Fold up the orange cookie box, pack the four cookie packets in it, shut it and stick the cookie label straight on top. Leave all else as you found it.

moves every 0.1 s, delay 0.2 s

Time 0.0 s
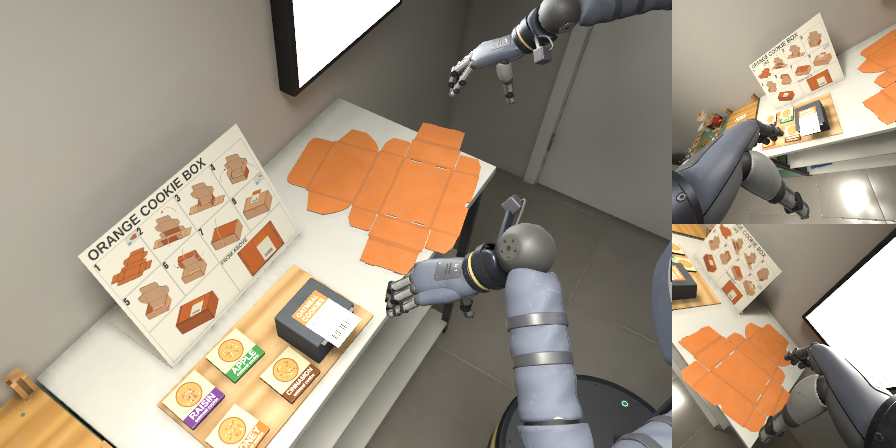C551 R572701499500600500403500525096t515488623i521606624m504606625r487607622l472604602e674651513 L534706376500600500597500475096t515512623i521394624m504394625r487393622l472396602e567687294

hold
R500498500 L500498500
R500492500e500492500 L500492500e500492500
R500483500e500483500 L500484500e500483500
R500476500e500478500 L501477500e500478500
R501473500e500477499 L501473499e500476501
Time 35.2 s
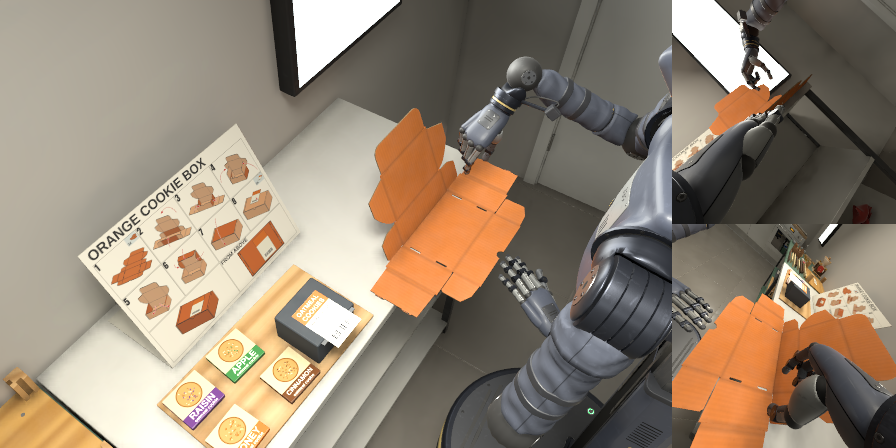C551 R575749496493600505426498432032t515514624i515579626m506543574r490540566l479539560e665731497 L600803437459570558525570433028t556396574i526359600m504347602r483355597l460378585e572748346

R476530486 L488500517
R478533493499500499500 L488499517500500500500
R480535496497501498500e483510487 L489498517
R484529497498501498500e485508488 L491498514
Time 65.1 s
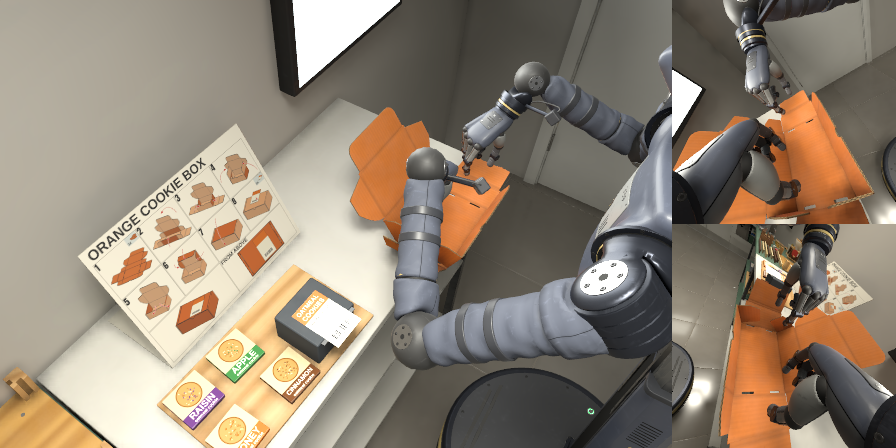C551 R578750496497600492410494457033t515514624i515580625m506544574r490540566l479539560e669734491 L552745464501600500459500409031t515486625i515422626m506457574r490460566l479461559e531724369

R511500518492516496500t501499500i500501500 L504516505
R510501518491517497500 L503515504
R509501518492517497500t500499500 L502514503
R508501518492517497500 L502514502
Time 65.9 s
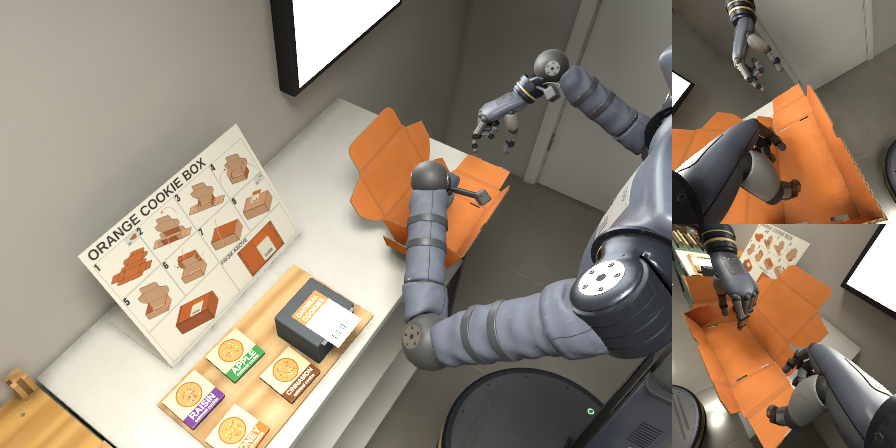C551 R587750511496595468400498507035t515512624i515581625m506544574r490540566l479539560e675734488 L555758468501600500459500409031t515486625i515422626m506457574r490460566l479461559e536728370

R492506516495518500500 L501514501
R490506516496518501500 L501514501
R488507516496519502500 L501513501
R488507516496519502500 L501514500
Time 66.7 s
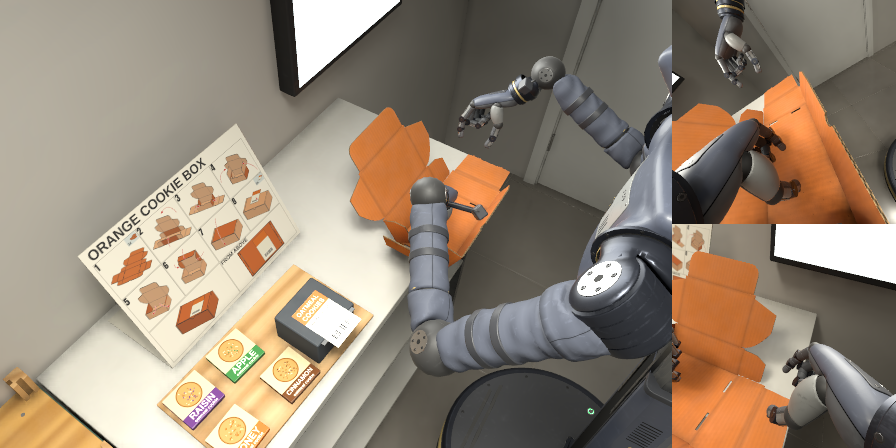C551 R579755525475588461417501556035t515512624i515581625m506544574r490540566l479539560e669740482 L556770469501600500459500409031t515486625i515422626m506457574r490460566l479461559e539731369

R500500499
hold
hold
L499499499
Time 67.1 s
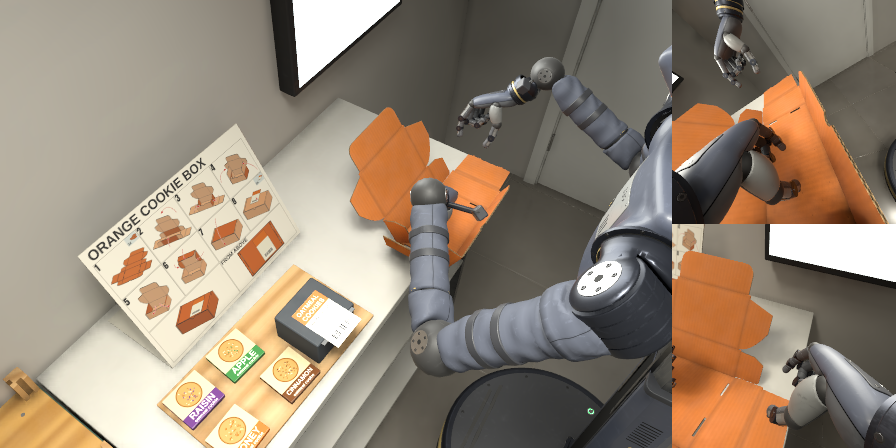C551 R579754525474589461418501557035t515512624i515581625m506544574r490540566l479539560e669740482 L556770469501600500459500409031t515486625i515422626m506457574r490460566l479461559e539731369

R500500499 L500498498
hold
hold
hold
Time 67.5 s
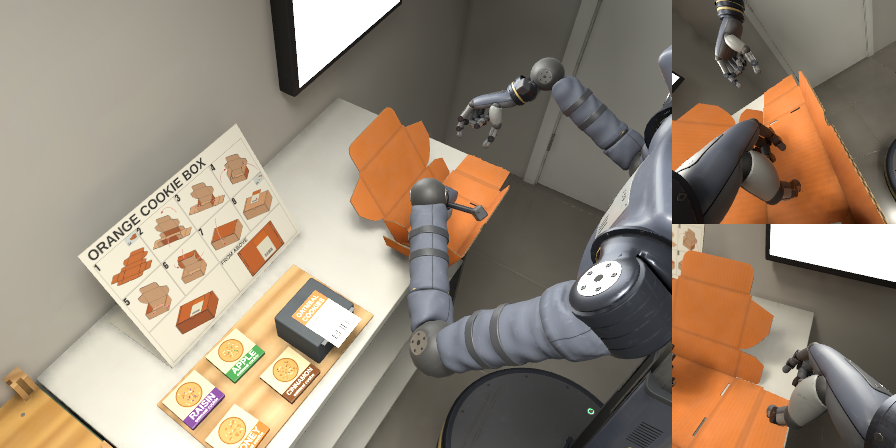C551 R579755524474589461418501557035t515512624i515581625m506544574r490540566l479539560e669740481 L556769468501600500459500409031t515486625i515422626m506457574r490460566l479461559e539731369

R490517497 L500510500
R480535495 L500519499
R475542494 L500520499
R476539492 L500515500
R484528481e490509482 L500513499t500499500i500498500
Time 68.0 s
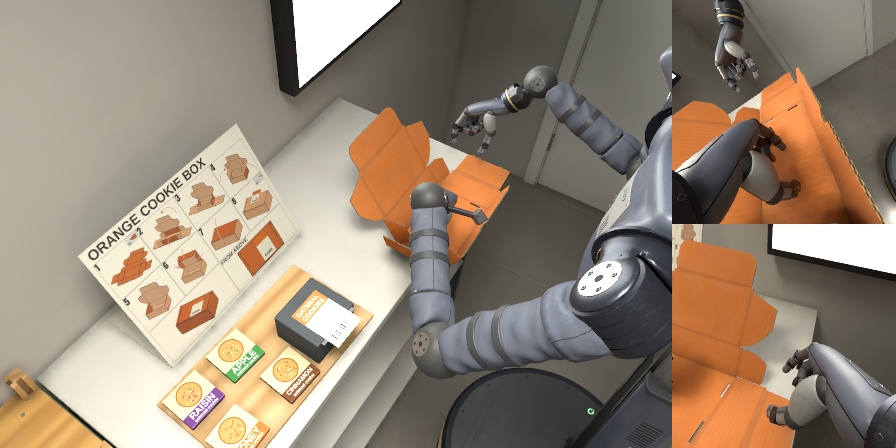C551 R575762523474589461418501557035t515512624i515581625m506544574r490540566l479539560e666741480 L556773468501600500459500409031t515486625i515422626m506457574r490460566l479461559e540732369

R494514473e501509477 Lt500498500
R504498473500500500500e510505480 Lt500497500i500496500
R511487477
R512484478 Lt500496500i500495500
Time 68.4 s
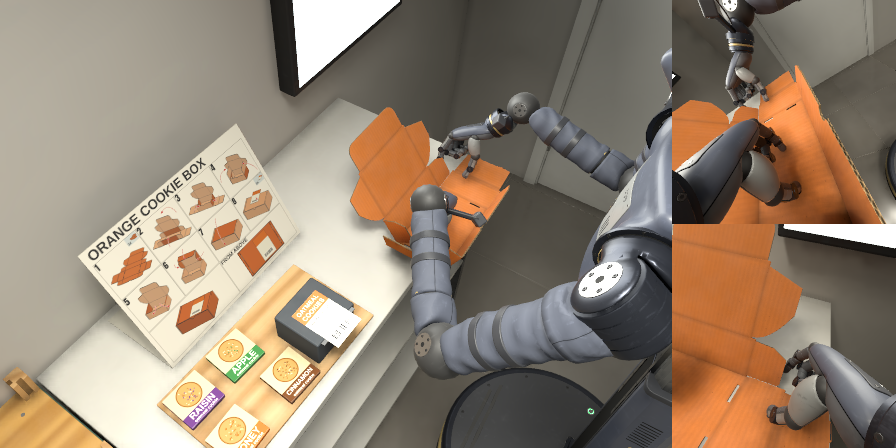C551 R569773515474589461418501557035t515512624i515581625m506544574r490540566l479539560e662745472 L556774469501600500459501409032t515488624i515424625m506457574r490460566l479461559e541732369

R511486476
R505490473 Li500495500
R498494471 Lt500495500
R490499472 L500513498i500494500
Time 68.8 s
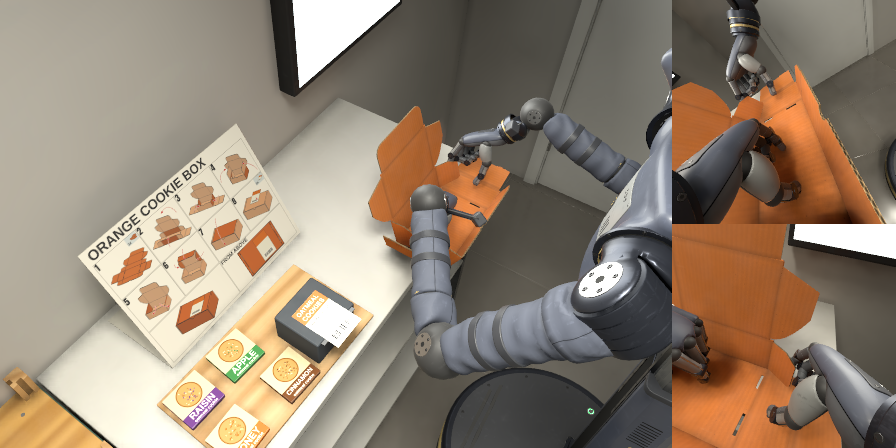C551 R574767504474589462418501557036t515512624i515583625m506544574r490540566l479539560e670745464 L556774468501600500459500409032t515487624i515423625m506457574r490460566l479461559e540732369

R484503474i501497500
R479508479 Lt500495501
R476512486e487504496
R478514493e492501507 Li500495501
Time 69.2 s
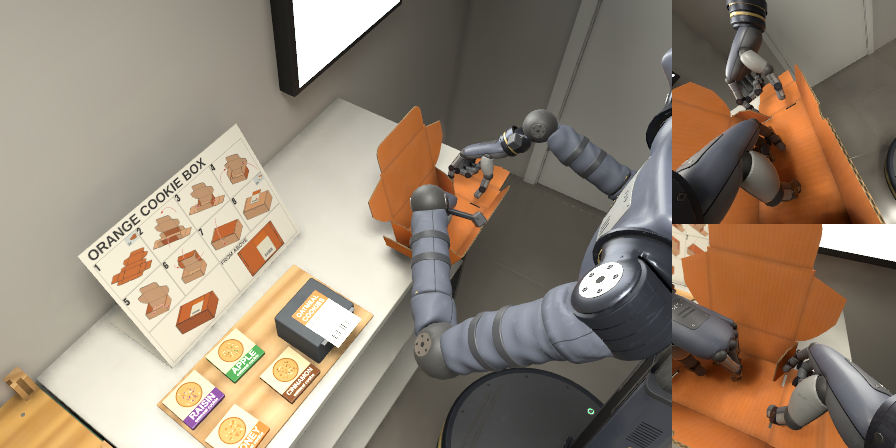C551 R571766493474589462418501557035t515512624i515582625m506544574r490540566l479539560e669747459 L556774468501600500459500409032t515487624i515422625m506457574r490460566l479461559e540732369

R483513498e494501508 Li500500501
R490508501i500501500 Lt501490499i501509500m500500499r500500499l500500499
R498502502 Lt501482497i501517498m500500497r500500497l500500497
R513493507i499502500 Lt502473495i502525495l501500497
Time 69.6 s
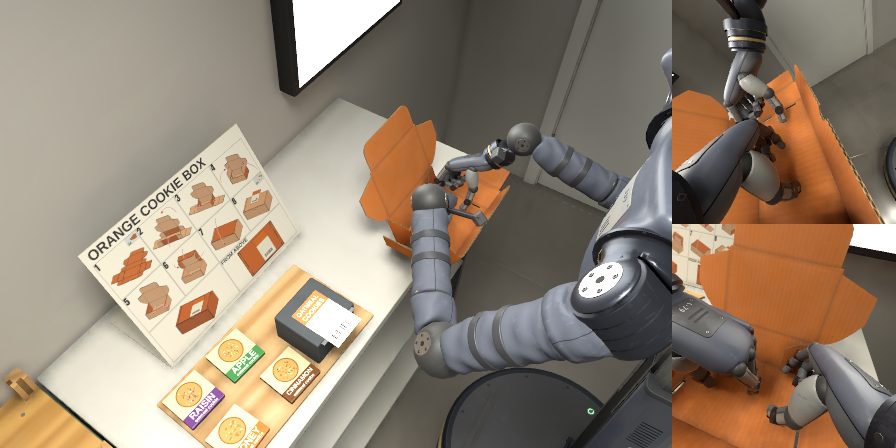C551 R562771488474589461418501557035t515512624i516580625m506544574r490540566l479539560e665748460 L556774468501600499459500409034t515487625i515419625m506457574r490460566l479461559e540732369

R527487513 Lt502474495m500500497r500500497
R529488524 Lt501483497i501505499m500500497r500500497l501499498
R525493534i500501500 Lt500507501i498480504m500500502r500500502l500500502
R525501538 Lt500514502m500500502r500499504l500500504
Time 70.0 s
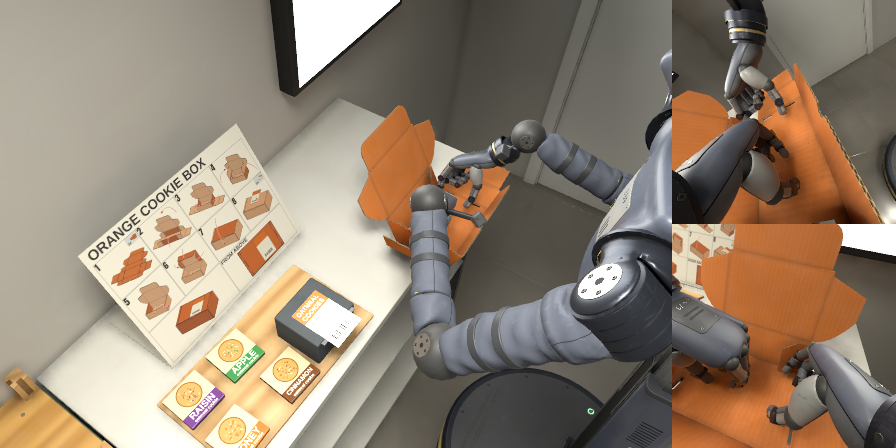C551 R567769490474589462418501557035t515512624i515581625m506544574r490540566l479539560e669746461 L556774467501600499459499409015t515479623i517441622m506457571r490460563l479461556e540732369

R530507535 Lt500515503i498482503
R537511524e527489499 Lt500514502i498483502m500500502r500500502
R540512509 Lt500514502i499483501m500500502
R533512488 Lt500515501i499485500
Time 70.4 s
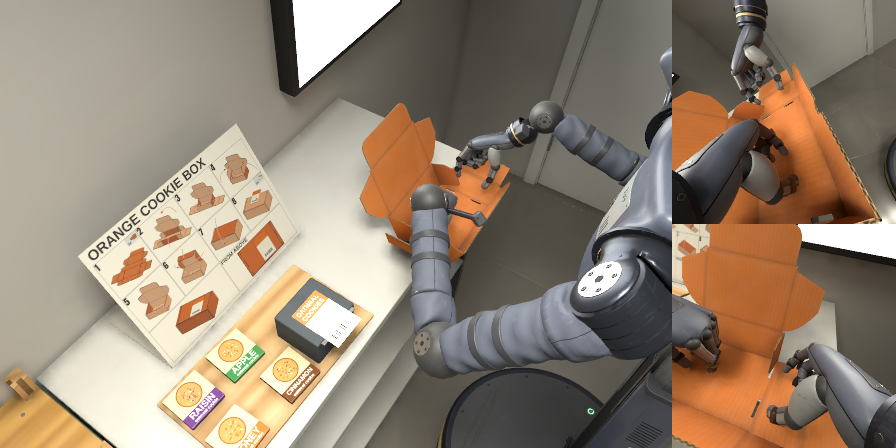C551 R579768504474589461418501557035t515512624i515582625m506544574r490540566l479539560e678742468 L556774469501600500459500409020t515479623i516431624m506457572r490459565l479461559e540732369

R520510474 Lt500515501
R497503478 Lt501515501i500502500
R477496489t501498500 Lt500514500i500507500
R467492501 Lt501513500
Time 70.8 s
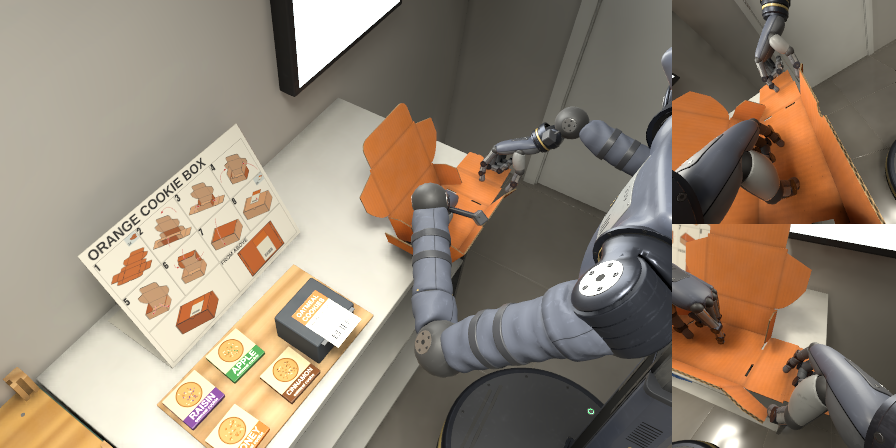C551 R594773500474588461418501557035t514513624i515582625m506544574r490540566l479539560e689739459 L557774469501600500459500409034t515484624i515413625m506457574r490460566l479461560e541732370

R467491505 Lt501512500i500504500
R467493501
R468496493 Lt500502500i500503500
R471500484e477510493 Lt500500501
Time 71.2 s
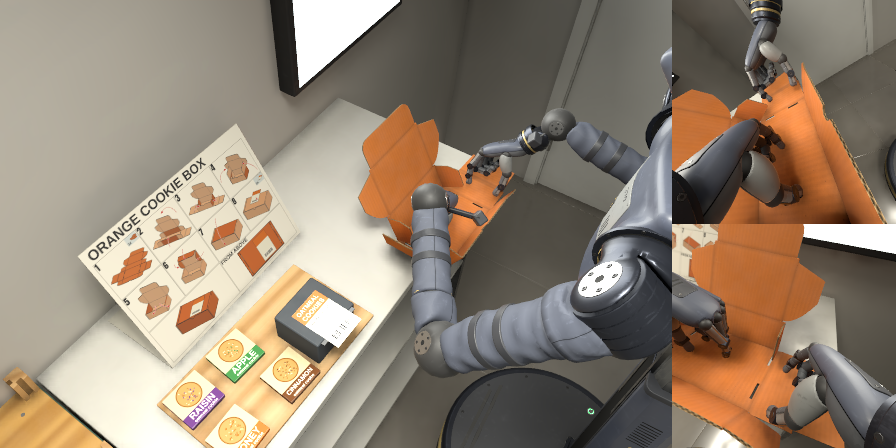C551 R583770500474589461418501557036t515512624i515582625m506544574r490540566l479539560e681742463 L557774469501600500459500409041t515494624i515419625m506457574r491460566l479461560e541732370

R476503477 L497513495t500498500i500503500
R485506472 Lt501496501i501503501
R493509471 Lt501495500i501504501
R499511474 Lt500494500
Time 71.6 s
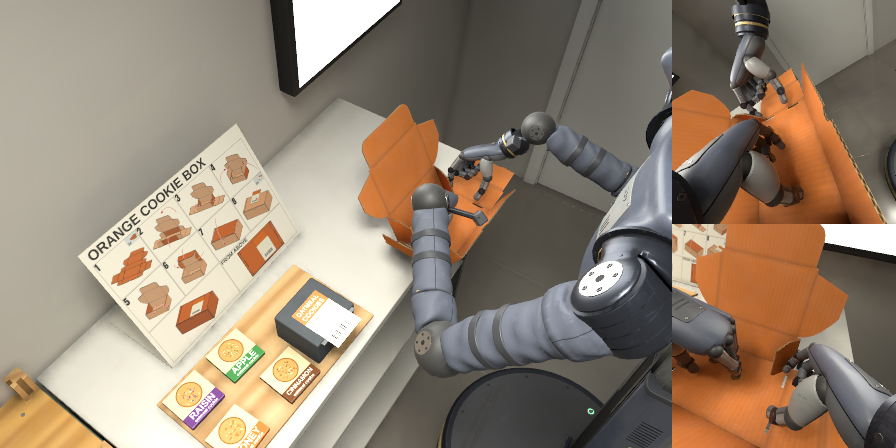C551 R571769494475589461418501557036t515512624i515582625m506544574r490540566l479539560e671746462 L557774469501600500459500409041t515494625i515419625m506457574r491460566l479461560e541732370

R503511481i501500500 Lt500493500
R503507490 Lt500491500i501506500
R498502499 Lt500490500
R484496506 Lt500489500i501507500
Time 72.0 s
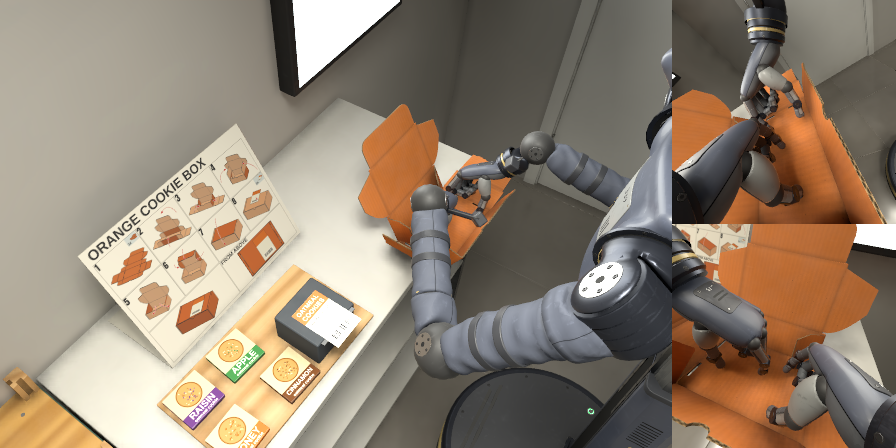C551 R570774482474589461418501557036t515511624i515582625m506544574r490540566l479539560e673746453 L556774469501600500459501409040t515492625i515418626m506457574r491460566l479461560e541732369

R474490511 Lt500488499i501508499
R480474511i499500500 Lt500487499
R495460510 Lt500486499i501509499
R510457515 Lt500485499
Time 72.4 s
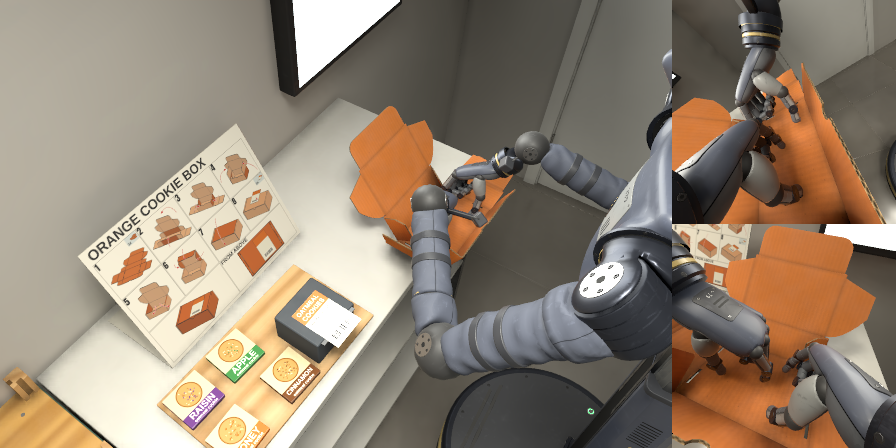C551 R565771484474589461418501557036t515511624i516581625m506544574r490540566l479539560e667747456 L556774469501600500459501409039t515492625i515418626m506457574r491460566l479461560e541732369

R520462522i500501500e504495521 Lt499484499
R525471529499499501500e510493522 Lt499483499i500509500
R528480534497497501500t500497500i500504500e515490523 Lt500484499
R527494536493493502500e516489524
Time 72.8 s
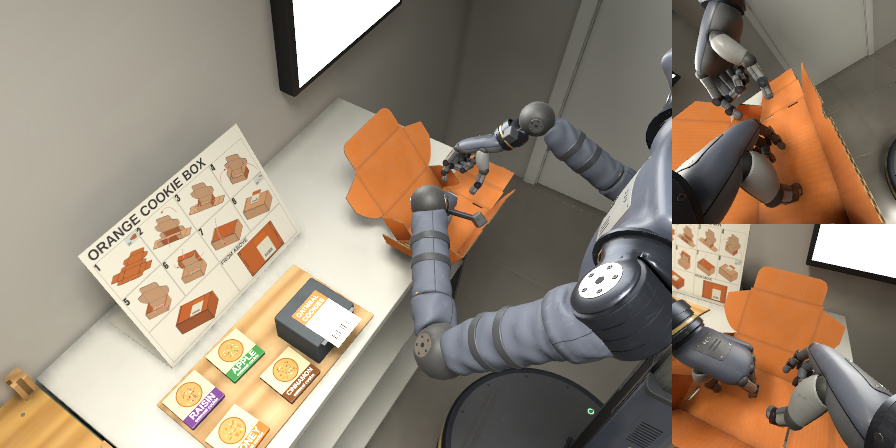C551 R569752491474589462418500557036t515511624i515582625m506544574r490540566l479539560e667746466 L556774468501600500459501409033t515487624i515421625m506457574r491460566l479461560e540732369

R523505535490489504500t500496500i500504500e512489522
R518512532489487505500t500495500i500504500 Lt501492500
R515514530488487505500 Lt500495500
R514516528488487505500t500494500i500506500 Lt500498500i501505499
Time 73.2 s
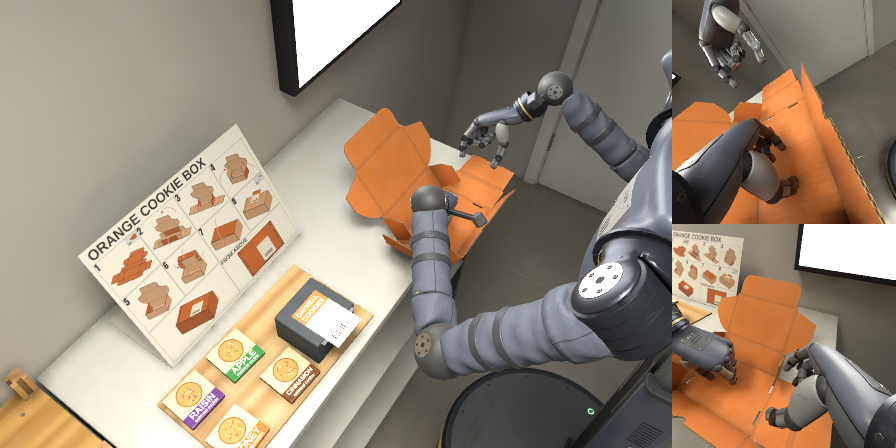C551 R580750503475584452413502548041t515509624i515586625m506544574r490540566l479539560e672742474 L557774469501600501459501409025t515480624i515422625m506457574r491460566l479461560e541732369

R513514526489488505500i500504500 Lt500500501i501504499
R508509517493492503500 Lt500501501
Lt500503501i501501500
R499501500500500500500 Lt500505501
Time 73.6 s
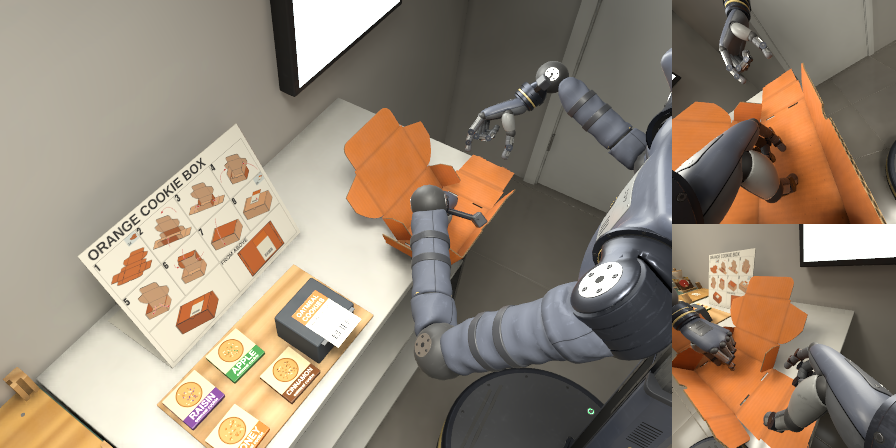C551 R587755515480572434405501531050t515503624i515591625m506544574r490540566l479539560e670738483 L556774469501600500459501409021t515477623i515425625m506457574r491460566l479461560e541732369

Lt500507501i500499501
Lt500508501i500498501
Lt500510502i500497501
Lt499511502i499495501
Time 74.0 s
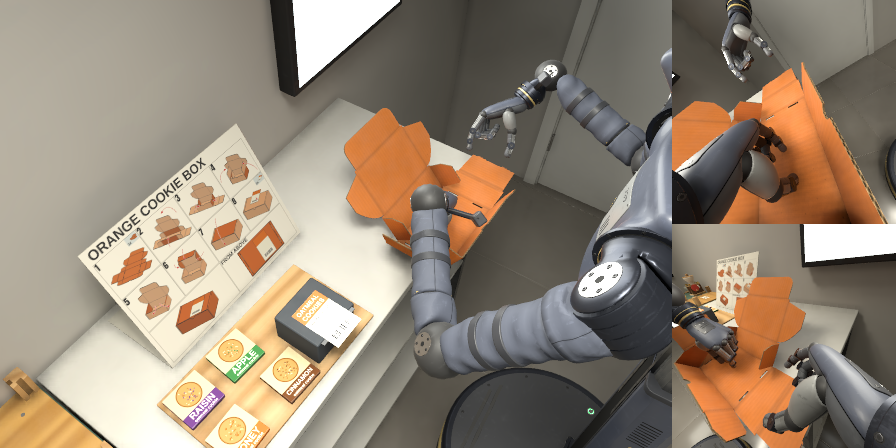C551 R587756516480571432404501528051t515502624i515592625m506544574r490540566l479539560e670738484 L556774469501600500459500409021t516477624i516426625m506457574r491460566l479461560e540732369

Lt499512501i499494500
Lt499514501i499493500
R498501501 Lt500515501
Rt500501500i500499500 Lt500516501i500495501
R505506494503503498500t500505500i501495500 Lt500517500i500497500
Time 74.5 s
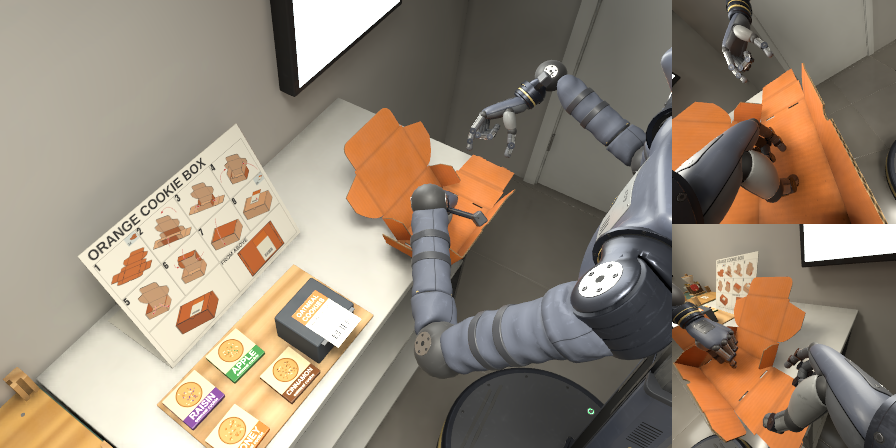C551 R588756516480571432404501528051t515502624i515592625m506544574r490540566l479539560e670738484 L557774469501600500459501409024t515479624i515423625m506457574r491460566l479461560e541732369

R516514484507509496500t500518500i501482500m500500497r500501498l500500498 Lt500517500i500497500
R523519476510513495500t500502500i500498500m500499500r500501500l501500500 Lt499518500
R525520474511514495500t501517499i501484499m500500499r500500499l500500499e532506447 Lt499518500
R524520475511514495500t500498500i500503500m500500502r500500501l500500501e527503444 Lt499517501
